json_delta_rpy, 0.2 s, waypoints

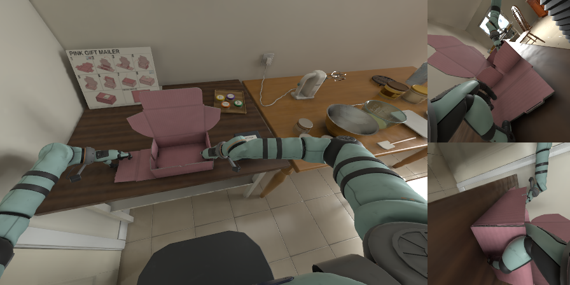R 506 -76 21, 52 -6 -85, 10 99 -1, 8, tips 13 26 103, 18 47 103, 4 47 104. L 535 298 13, 13 -24 -96, -23 93 -27, 30, tips 13 -9 91, 13 -68 91, 5 -36 62. Base. Head -11 43. Camera 151 -13 580, 60 -14 -79, -19 -98 3

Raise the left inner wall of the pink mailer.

{"right": {"position": {"x": 3.2, "y": -1.0, "z": -11.8}, "rotation": {"roll": 0.1, "pitch": -1.3, "yaw": -0.6}, "grip": 0.00, "thumb": {"thumb_x": 0.9, "thumb_y": 4.6, "thumb_z": -1.0}, "index": {"index_x": 0.0, "index_y": -0.2, "index_z": -0.1}, "middle": {"middle_x": 0.0, "middle_y": -0.2, "middle_z": -0.1}}, "left": {"position": {"x": 0.8, "y": -6.3, "z": 18.0}, "rotation": {"roll": -6.4, "pitch": -1.2, "yaw": 0.0}, "grip": 0.34, "thumb": {"thumb_x": 2.0, "thumb_y": -3.4, "thumb_z": -2.1}, "index": {"index_x": -0.2, "index_y": 0.1, "index_z": 0.1}, "middle": {"middle_x": 0.0, "middle_y": -0.4, "middle_z": -1.4}}, "base": {"forward": 0.1, "left": 0.4, "turn_left": 0.0}, "head": {"pan": 0.1, "tilt": 0.0}}
